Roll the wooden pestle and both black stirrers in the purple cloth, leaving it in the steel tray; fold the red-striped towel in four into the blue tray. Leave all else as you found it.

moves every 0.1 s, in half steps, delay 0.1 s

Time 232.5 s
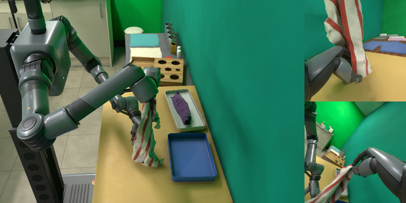C537 R505656485508584553511446584000t519549622i525565624m506546624r487552621e423648407 L492751497490576436422534552046t517484624i526422625m506422624r485422621e421703608

hold
Lt500495500i500504500m500505500r500505500
Lt500496500i500504500m500505500r500505500
Lt500496500i500504500m500505500r500505500
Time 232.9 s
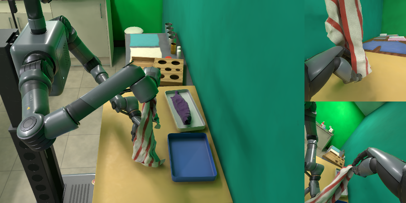C537 R505656486508584553511447584000t519549622i525565624m506546624r487552621e423648407 L492751497490576436422534552037t517480624i526427624m506426624r485426621e421703608

Lt500496500i500504500m500505500r500505500
Lt500496500i500504500m500505500r500505500
Lt500495500i500504500m500505500r500505500
Lt500495500i500504500m500505500r500505500
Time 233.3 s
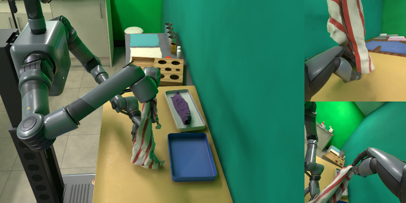C537 R505656486508584553511446584000t519549622i525565624m506546624r487552621e423648407 L492751497490576436422534552027t517475624i525431624m506432624r486433621e421703608

Lt500495500i500504500m500505500r500505500
Lt500495500i500504500m500505500r500505500
Lt500495500i500504500m500505500r500505500
Lt500495500i500504500m500505500r500506500
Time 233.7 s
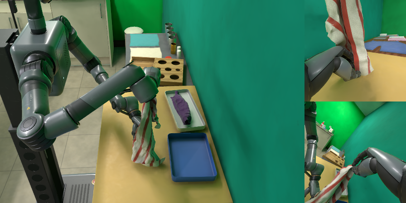C537 R505656486508584553511446584000t519549622i525565624m506546624r487552621e423648407 L492751497490576436422534552016t517469624i525436625m506438625r486439621e421703608

Lt500495500i500505500m500505500r500506500
Lt500495500i500505500m500505500r501506500
Lt500495500i500505500m500505500r501506500
Lt500495500i500505500m500505500r501506500
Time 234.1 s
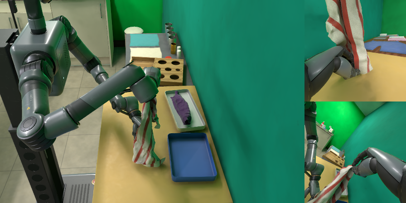C537 R505656486508584553511446584000t519549622i525565624m506546624r487552621e423648407 L492751497490576436422534552004t517464624i525442625m506444625r487445621e421703608

Lt500495500i500505500m500505500r500505500
Lt500494500i499505500m500506500
Lt500492499i499506499
Lt500496499i499507499
